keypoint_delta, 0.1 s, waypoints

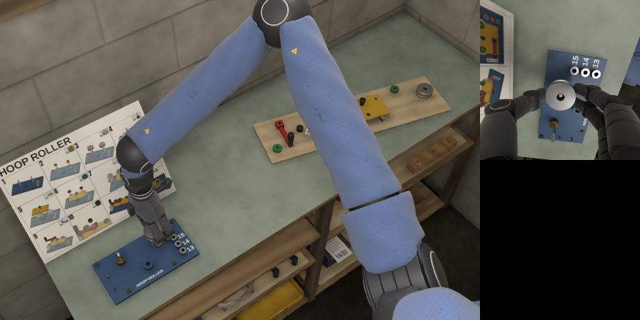R -257 1331 807, 1 100 0, 65 -1 -76, 45, tips 0 -35 177, 15 33 178, -15 32 178. Base. Camera 1407, -1 79 62, 100 2 0

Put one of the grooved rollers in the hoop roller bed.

R501522500508500489490500511t500511497i500491498m500487497 B500500500
